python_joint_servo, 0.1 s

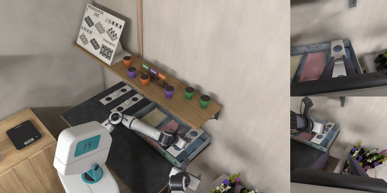R joints 140 70 -102 116 -78 73 28, 483 -251 1058, 65 28 -71, 38 -92 0, 77. L joints 113 -2 -97 67 -115 81 80, 659 -35 984, 76 11 -64, 14 -99 0, 36. Torso joints 193. Base. Camera -77 -660 2153, 43 61 -66, 82 -57 -1
right.servo_j([2.451, 1.215, -1.780, 2.031, -1.367, 1.276, 0.489])
right.gripper.move(0.077)
left.servo_j([1.969, -0.037, -1.702, 1.178, -2.003, 1.406, 1.402])
left.gripper.move(0.036)
torso.move(0.193)
base.move(0.000, 0.000, 0.000)

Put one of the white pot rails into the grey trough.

left.servo_j([1.967, -0.039, -1.703, 1.181, -2.006, 1.406, 1.407])
left.gripper.move(0.000)
